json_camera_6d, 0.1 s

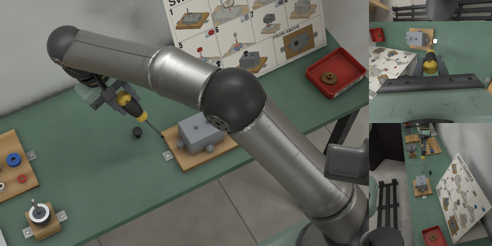R -121 -43 1313, 43 44 79, -72 69 0, 31. Camera 1331, 1 -50 -86
{"arm": {"position": [-0.121, -0.043, 1.313], "rotation": [0.547, 0.570, -0.613, -0.721, 0.693, 0.001], "gripper": 0.031}}

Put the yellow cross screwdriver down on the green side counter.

{"arm": {"position": [-0.154, -0.024, 1.331], "rotation": [0.766, 0.214, -0.606, -0.419, 0.882, -0.218], "gripper": 0.021}}
